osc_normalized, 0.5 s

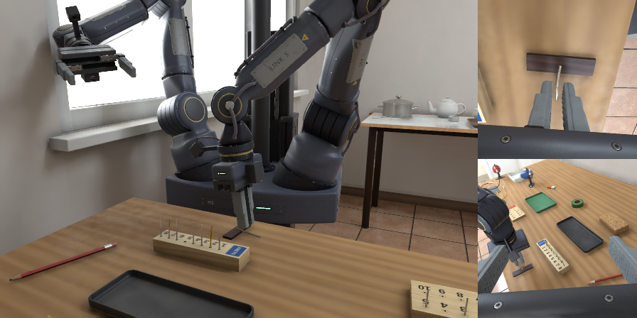R 357 -231 1108, 56 77 -32, 79 -61 -9, 110. L 360 67 832, 4 14 -99, -97 25 0, 11. Camera 1014 258 1124, -93 -29 -24, -30 96 -1

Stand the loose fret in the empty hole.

[0.000, 0.000, 0.000, 0.000, 0.000, 0.000, -1.00, 0.001, 0.009, -0.073, 0.000, 0.000, 0.000, 0.81]
